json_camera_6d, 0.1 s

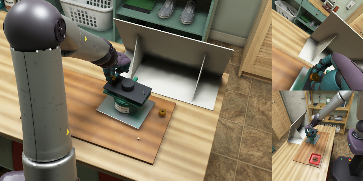R -80 -47 1144, -6 68 73, 44 -64 63, 17, tips 15 29 124, 24 61 126, 6 61 125, -10 43 56, -22 42 51. Base. Camera 1836, 6 -68 -73
{"arm": {"position": [-0.080, -0.047, 1.144], "rotation": [-0.898, -0.360, 0.254, 0.436, -0.642, 0.631], "gripper": 0.017, "thumb": [0.015, 0.029, 0.124], "index": [0.024, 0.061, 0.126], "middle": [0.006, 0.061, 0.125], "ring": [-0.010, 0.043, 0.056], "little": [-0.022, 0.042, 0.051]}, "base": [0.000, 0.000, 0.000]}

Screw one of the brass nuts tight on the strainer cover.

{"arm": {"position": [-0.081, -0.046, 1.144], "rotation": [-0.690, -0.558, 0.461, 0.722, -0.481, 0.498], "gripper": 0.003, "thumb": [0.022, 0.053, 0.115], "index": [0.022, 0.046, 0.120], "middle": [0.006, 0.050, 0.121], "ring": [-0.010, 0.043, 0.055], "little": [-0.021, 0.041, 0.052]}, "base": [0.000, 0.000, 0.000]}
